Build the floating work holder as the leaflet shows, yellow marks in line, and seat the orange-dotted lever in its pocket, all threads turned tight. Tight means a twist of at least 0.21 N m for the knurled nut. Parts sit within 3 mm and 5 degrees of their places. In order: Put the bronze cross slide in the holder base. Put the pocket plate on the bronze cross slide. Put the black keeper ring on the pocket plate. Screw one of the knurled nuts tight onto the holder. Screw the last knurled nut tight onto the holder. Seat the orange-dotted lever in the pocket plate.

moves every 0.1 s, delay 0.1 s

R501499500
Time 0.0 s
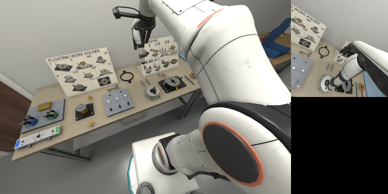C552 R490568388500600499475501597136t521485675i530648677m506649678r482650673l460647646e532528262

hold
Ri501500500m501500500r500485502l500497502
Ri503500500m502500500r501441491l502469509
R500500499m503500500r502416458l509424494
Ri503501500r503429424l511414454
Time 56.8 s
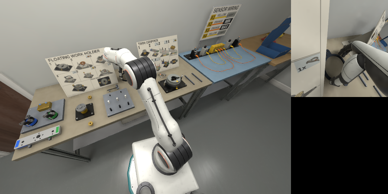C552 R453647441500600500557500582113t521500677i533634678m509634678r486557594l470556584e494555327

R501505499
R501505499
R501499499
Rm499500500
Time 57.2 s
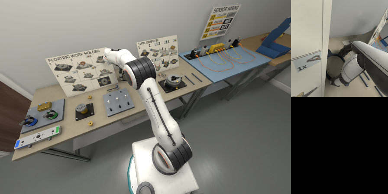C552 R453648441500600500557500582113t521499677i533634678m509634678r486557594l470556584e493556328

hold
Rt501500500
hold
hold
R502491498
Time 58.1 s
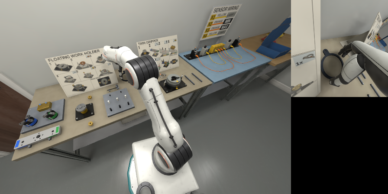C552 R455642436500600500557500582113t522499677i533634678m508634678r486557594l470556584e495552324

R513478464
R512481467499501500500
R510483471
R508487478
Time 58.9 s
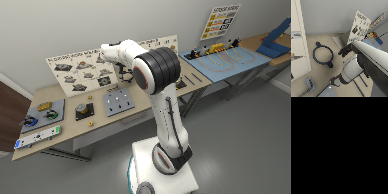C552 R461631417500600501557500582113t522499677i533634678m508634678r486557594l470556584e505537306

hold
R502499499
hold
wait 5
R498504508
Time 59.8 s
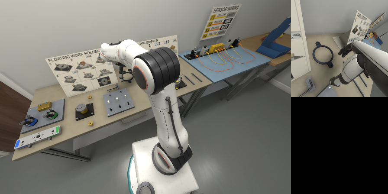C552 R461631417500600500557500582113t522499677i533634678m508634678r486557594l470556584e505538306

R495510518
R492518528
R490520534
R489521536
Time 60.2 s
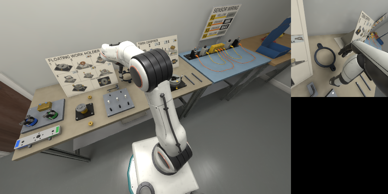C552 R459635424500600499557500582113t522499677i533634678m508634678r486557594l470556584e501542313

R490519533
R493515526
R495509517
R498503508
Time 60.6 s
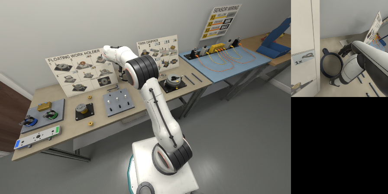C552 R455644438501600499557501582113t522499677i533634678m508634678r486557594l470556584e495553325

R500500502
hold
hold
hold
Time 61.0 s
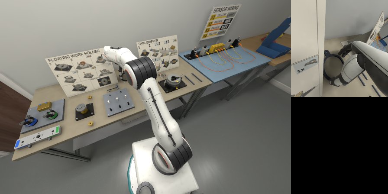C552 R454645440500600500557500582113t522499677i533634678m508634678r486557594l470556584e494555327

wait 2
R501500500
R501502500
R501504500
R500505500
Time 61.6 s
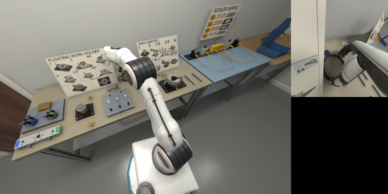C552 R454645440500600500557500582113t522499677i533634678m508634678r486557594l470556584e494555327

R500505500
R501505500
R501505499
R501505499
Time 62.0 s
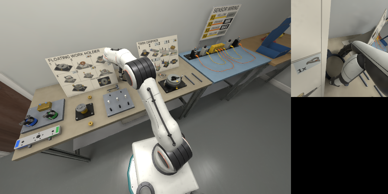C552 R453648441500600500557500582113t522499677i533634678m508634678r486557594l470556584e493556327

R501499499t499500500
Rm501500500
hold
hold
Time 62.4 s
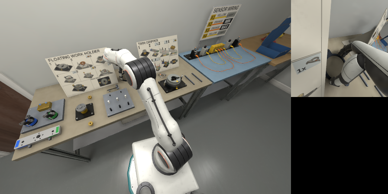C552 R453648441500600500557500582113t521499677i533634678m509634678r486557594l470556584e493556328

hold
hold
R502491497
R503483494
R506478484
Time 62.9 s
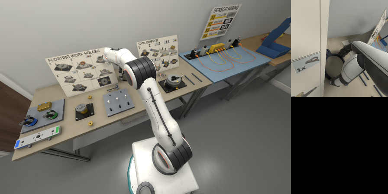C552 R454646440500600500557500582113t521499677i533634678m509634678r486557594l470556584e494555327

R509479474
R512478466
R513478464
R512480466
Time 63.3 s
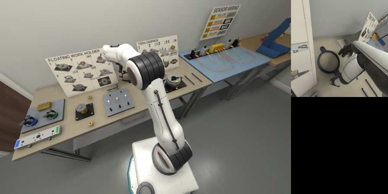C552 R457637429500600501557500582113t521499677i533634678m509634678r486557594l470556584e498546318

R510483471
R508487478
R506491485
R503495493
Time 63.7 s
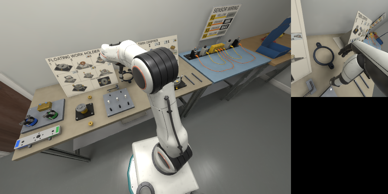C552 R461631418500600501557499582113t521499677i533634678m509634678r486557594l470556584e504538308

hold
R501499499
hold
hold
hold
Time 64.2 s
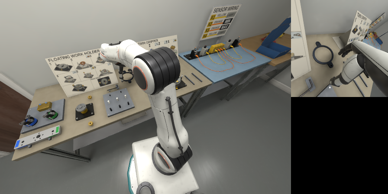C552 R461631416500600500557500582113t521499677i533634678m509634678r486557594l470556584e505538306

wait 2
R498503510
R494507521
R490513533
R488515540
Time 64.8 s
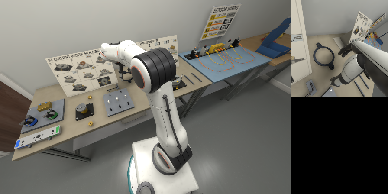C552 R460632420500600500557500582113t521499677i533634678m509634678r486557594l470556584e502540310

R488517541
R489518537
R493518522
R498517508
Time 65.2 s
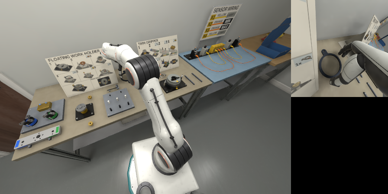C552 R454640438501600498557501582113t521499677i533634678m509634678r486557594l470556584e495552324

R501509500
R501502499
hold
hold
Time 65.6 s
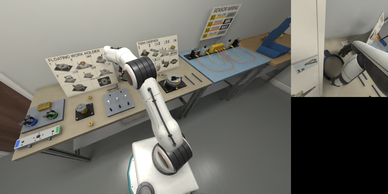C552 R454645440500600500557500582113t521499677i533634678m509634678r486557594l470556584e494555327

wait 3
R501500499
R501503500
R501505500
R501505500
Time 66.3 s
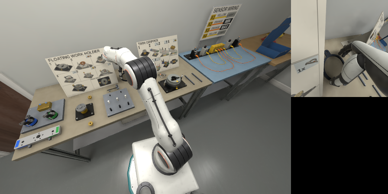C552 R453645440500600500557500582113t521499677i533634678m509634678r486557594l470556584e494555327

R501504500
R501505500
R502505499
R502504499
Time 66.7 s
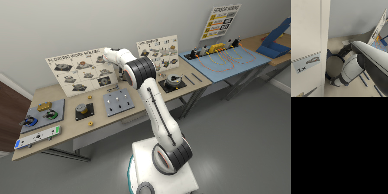C552 R453648441500600500557500582113t521499677i533634678m509634678r486557594l470556584e493556327

R501499499t501500500
Rm499500500
hold
hold
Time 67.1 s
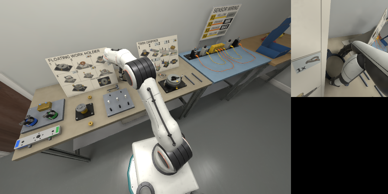C552 R453648441500600500557500582113t521499676i533634678m509634678r486557594l470556584e493556327

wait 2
Rt500504500i500498499m500497500
Rt500506500i500496500m500495500
Ri500495500m500495500
Rt500506500i500493500m500495500
Rt500506500m500499500
Ri500494500
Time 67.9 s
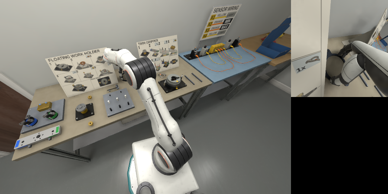C552 R454648441500600500557500582104t521505676i533628678m508631677r486557594l470556584e493556327

R501500499t500502500i500498500
Rt500514500i500492500m500492500r500500498l500500499
Rt501528499i499485500m500486499r500500496l501500496
Rt502539497i499480500m500481499r500500496
Rr500500496l501501496
Rr500500496l501501496
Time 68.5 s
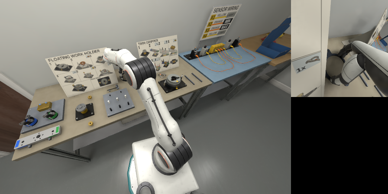C552 R454648441500600500557500582101t521506677i534626678m509631677r486557590l470556581e493556327

Rr500500496
R501500499r500501496l500501497
Rr500501496l500501497
R501499499
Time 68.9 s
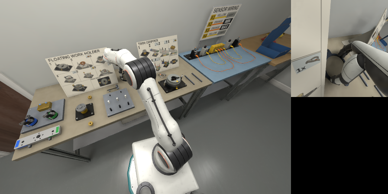C552 R454648441500600500558500582101t521506677i534626678m509631678r486557586l470557577e493556327

Rr499501496l500501497
hold
hold
R502489499r500502498l500501499
